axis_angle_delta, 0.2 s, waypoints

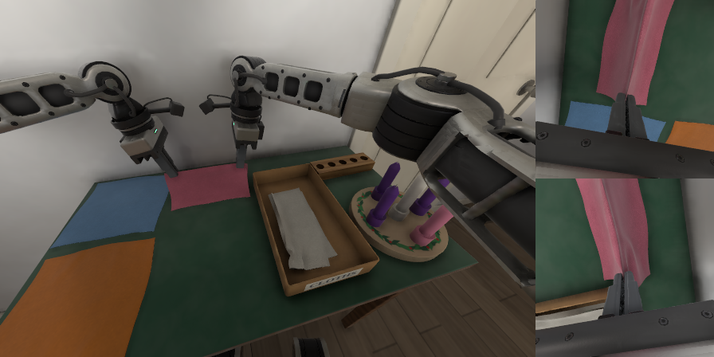R 512 75 825, -5 19 -98, 97 23 0, 2. L 474 241 825, 5 -19 -98, -97 -23 0, 2. Base. Head 0 41. Camera 124 0 1108, 75 0 -66, 0 -100 0

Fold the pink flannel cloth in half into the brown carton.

right position: -0.5 -0.1 2.2; rotation: -0.71 -0.71 0.00 0.7; gripper: 0.3
left position: -0.5 -0.1 2.2; rotation: 0.67 0.73 -0.16 0.1; gripper: 0.1
base: 0.0 0.0 0.0
head: -0.2 0.0
